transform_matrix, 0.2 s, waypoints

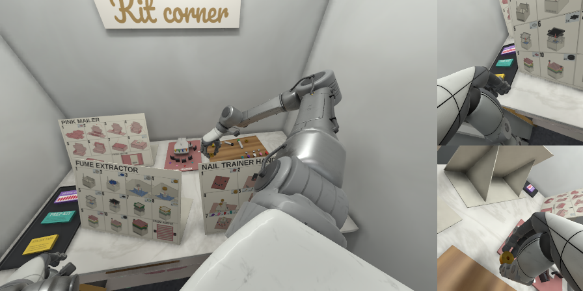R 468 -483 112, 0 0 -100, 57 82 0, 18, tips 15 32 134, 25 66 135, 6 66 135, -11 46 61. L 469 134 133, 0 0 -100, -100 0 0, 104, tips 9 10 133, 25 -112 135, 6 -113 135, -11 -113 131. Base. Head -53 41. Camera 105 -70 659, 45 -60 -66, -80 -61 0
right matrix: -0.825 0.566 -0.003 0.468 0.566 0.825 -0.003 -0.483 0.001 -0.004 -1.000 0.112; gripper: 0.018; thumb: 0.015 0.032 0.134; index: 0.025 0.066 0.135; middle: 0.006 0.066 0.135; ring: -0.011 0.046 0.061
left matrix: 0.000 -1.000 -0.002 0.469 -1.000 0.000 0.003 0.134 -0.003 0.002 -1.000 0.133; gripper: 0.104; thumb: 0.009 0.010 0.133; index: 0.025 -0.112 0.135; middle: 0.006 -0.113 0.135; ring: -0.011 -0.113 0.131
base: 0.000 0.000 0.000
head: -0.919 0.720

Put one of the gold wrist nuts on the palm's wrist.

right matrix: -0.802 0.597 0.003 0.522 0.597 0.802 0.003 -0.483 -0.001 0.004 -1.000 0.115; gripper: 0.003; thumb: 0.015 0.046 0.130; index: 0.025 0.060 0.133; middle: 0.006 0.059 0.132; ring: -0.011 0.046 0.060
left matrix: 0.000 -1.000 -0.003 0.469 -1.000 0.000 0.002 0.134 -0.002 0.003 -1.000 0.133
base: 0.000 0.000 0.001
head: -0.917 0.721
